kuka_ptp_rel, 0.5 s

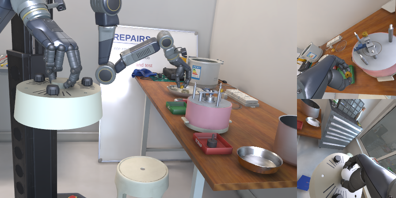R joints 69 43 -54 126 46 -103 12, 408 -268 306, 0 0 -100, 99 15 0, 32, tips 13 24 124, 24 69 125, 6 71 125, -10 43 56, -22 42 51. L joints 79 8 -40 114 -13 -88 28, 334 482 171, 0 0 -100, -36 -93 0, 15, tips 15 -32 124, 24 -62 125, 6 -61 125, -10 -41 57, -22 -40 52. Torso joints 638. Base. Camera 927 -674 460, -53 80 -28, 81 58 9

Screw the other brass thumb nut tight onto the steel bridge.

R: PTP_REL {A1 0.13, A2 -0.04, A3 0.05, A4 0.17, A5 0.08, A6 -0.08, A7 -0.02}
R: GRIP(16.6)
R: SET_thumb({thumb_x 1.6, thumb_y 0.0, thumb_z -0.1})
L: PTP_REL {A1 -18.88, A2 19.38, A3 1.59, A4 -8.26, A5 -4.67, A6 -24.10, A7 30.26}
L: GRIP(0.3)
L: SET_ring({ring_x 0.3, ring_y -1.7, ring_z -0.8})
L: SET_little({little_x -0.6, little_y -1.7, little_z -0.4})
